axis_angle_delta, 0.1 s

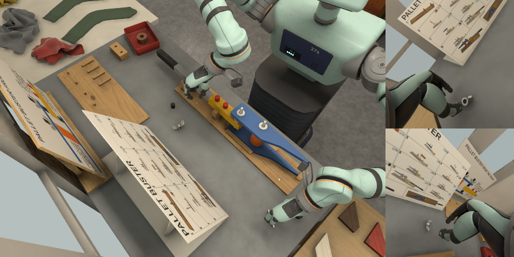R 555 -133 1028, 0 0 -100, 78 -63 0, 8, tips 12 25 104, 13 54 105, 5 37 62. L 642 254 909, 0 0 -100, -95 32 0, 18, tips 13 -18 104, 13 -61 105, 5 -37 63. Base. Camera 898 191 1669, -35 -35 -87, -69 73 -1

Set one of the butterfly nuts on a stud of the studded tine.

right position: 1.6 -2.2 -0.4; rotation: -0.01 0.01 -1.00 5.0; gripper: 1.4; thumb: 0.0 -0.4 0.0; index: 0.0 0.4 0.0; middle: 0.0 0.0 0.0
left position: 0.0 0.0 0.0; gripper: 1.8; thumb: 0.0 0.0 0.0; index: 0.0 0.0 0.0; middle: 0.0 0.0 0.0
base: 0.0 0.0 0.0
